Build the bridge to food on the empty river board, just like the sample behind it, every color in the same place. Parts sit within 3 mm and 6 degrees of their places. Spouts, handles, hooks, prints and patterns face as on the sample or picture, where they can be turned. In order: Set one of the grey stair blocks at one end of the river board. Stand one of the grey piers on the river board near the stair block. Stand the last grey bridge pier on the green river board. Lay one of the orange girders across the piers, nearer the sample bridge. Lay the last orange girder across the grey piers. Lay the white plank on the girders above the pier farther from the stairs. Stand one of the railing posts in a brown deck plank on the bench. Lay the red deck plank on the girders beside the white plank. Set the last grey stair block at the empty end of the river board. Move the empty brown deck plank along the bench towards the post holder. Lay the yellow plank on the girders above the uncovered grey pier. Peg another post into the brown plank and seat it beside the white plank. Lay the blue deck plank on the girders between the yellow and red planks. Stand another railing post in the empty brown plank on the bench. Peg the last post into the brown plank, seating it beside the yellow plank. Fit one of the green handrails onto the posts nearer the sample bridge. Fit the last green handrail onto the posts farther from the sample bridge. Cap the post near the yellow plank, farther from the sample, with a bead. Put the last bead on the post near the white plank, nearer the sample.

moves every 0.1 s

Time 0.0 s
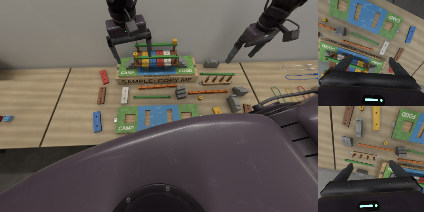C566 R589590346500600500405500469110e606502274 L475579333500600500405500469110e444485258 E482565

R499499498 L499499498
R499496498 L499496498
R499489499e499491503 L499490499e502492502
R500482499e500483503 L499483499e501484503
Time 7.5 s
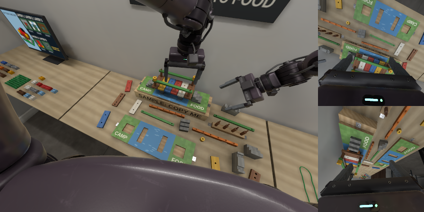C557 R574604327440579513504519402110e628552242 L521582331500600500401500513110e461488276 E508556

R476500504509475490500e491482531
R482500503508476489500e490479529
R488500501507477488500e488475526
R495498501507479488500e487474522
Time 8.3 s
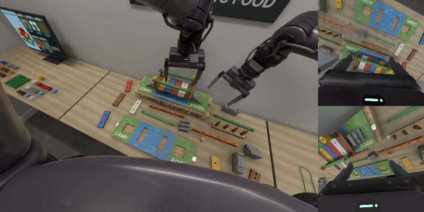C557 R571602330469595499569522431110e619530260 L521582331500600500401500513110e461488276 E508556

R515491501503487488500e485473507
R516490501503488489500e486475505
R517489501503490489500e487478503
R517489500502492490500e487480502
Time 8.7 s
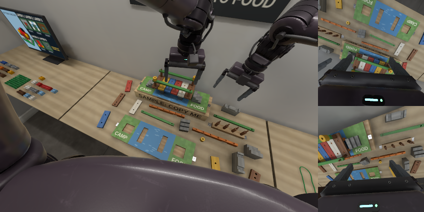C557 R578599331484599499582513444110e613519261 L521582331500600500401500513110e461488276 E508556

R516489499501493491500e488483502
R515489499501494492500e489485501
R513491499501496493500e491487501
R510493499501497494500e492490501
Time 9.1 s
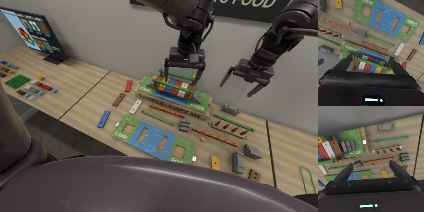C557 R586594331497600500588503452110e609512260 L521582331500600500401500513110e461488276 E508556

R507494499500498496500e494494502
R504496499500499498500e496497502
R501497499
hold
hold
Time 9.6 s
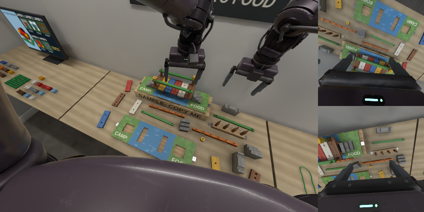C557 R588593331500600500589500454110e608510259 L521582331500600500401500513110e461488276 E508556

hold
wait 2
R497499498
hold
hold
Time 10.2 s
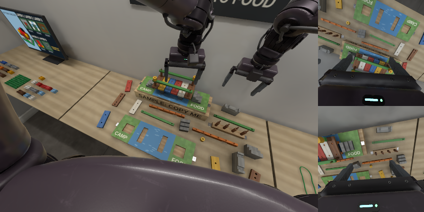C557 R588593330500600500589500454110e608510259 L521582331500600500401500513110e461488276 E508556

R500500499500499499460 L499500499500499500463
R503506500501494499460 L500504498500494500500
R508513503502488499460 L502509496500486500500
R515524506504480497500 L504517494500476500500
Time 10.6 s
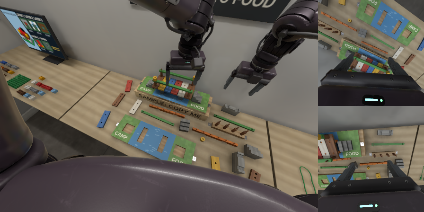C557 R591597332501600502594500466090e609511259 L522585330500600500400500497097e462489278 E508556

R521533508506472496460e515524503 L506523494500468500500
R525540510506466494464e521537503 L507527493500462500500
R528543511505463493500e520541502 L508528492501459500500
R529544511505462492500e517541501 L507529492501458500500
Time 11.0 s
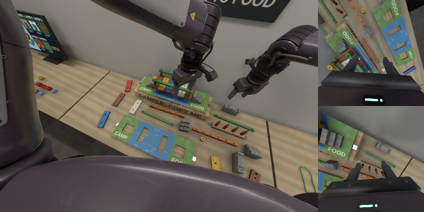C557 R602616337506599512598492518055e616525259 L526597327499600500419499442073e462495286 E508556

R528544511505462490500e515539498 L506529492500458500500
R528543511505463489500e511537499 L506529492500458499500
R527543511504463489500e508535499 L507529491501457499500
R525540510503466489500e504528502 L507529491500457500500
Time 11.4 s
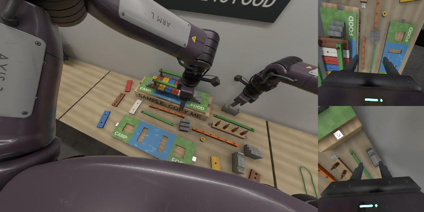C557 R614633341511597522575477562047e622541258 L529609325500600500464500407073e464505296 E508556

R522534509502471489500e502521501 L508529492500458500500
R516524507502478491500 L507529492500458500500
R509515504501486494500 L507529492500457500500
R503506502501493497500 L507529492501457500500
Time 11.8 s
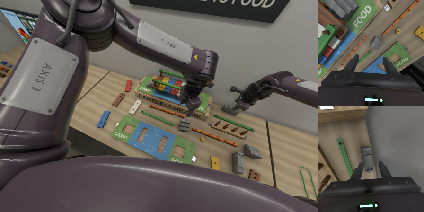C557 R622646345516595528546468583047e622547258 L533624321499600499536500407073e467518303 E508556

L507529492501458500500
L507529492500458500500
L507529492500458499500
L507531492501461499500
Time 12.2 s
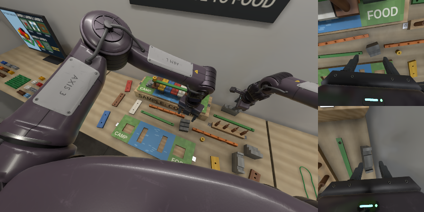C557 R622646345516594529545467583047e623547258 L537638318500600500585500447073e470532308 E508556

L506530493501465500500
L504524495500474500500
L502517496500484500500
L500508498500492500500
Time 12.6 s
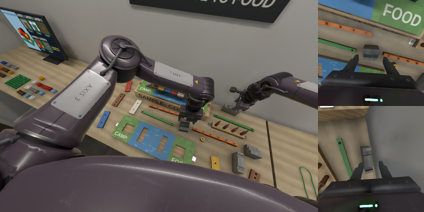C557 R622646345516594529545467583047e622547258 L539647316500600500598500478073e473543309 E508556

L499502499
hold
hold
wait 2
L498498498
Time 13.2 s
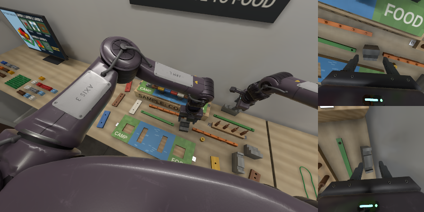C557 R622646345516594529545467583047e623547258 L539648316500600500598500480073e473544309 E508556

R500498499
hold
L498499499
hold
hold
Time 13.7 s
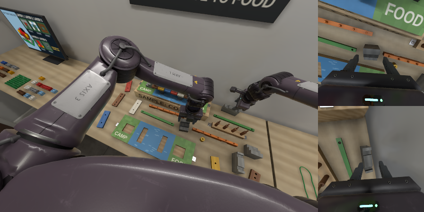C557 R622646345516594529545467583047e623547258 L539648316500600500598500480073e473544309 E508556

L499505499
L499512498
L499516498e505508499
L499518499
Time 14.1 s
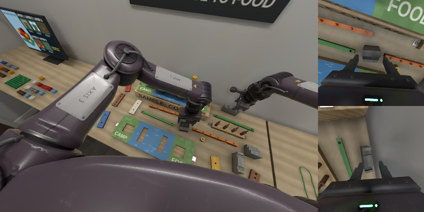C557 R622646345516594529545467583047e623547258 L539653316500600500598500480073e474546309 E508556

L498518499e504517499
L498517498e501521500
L499515500
L499512499501500499460
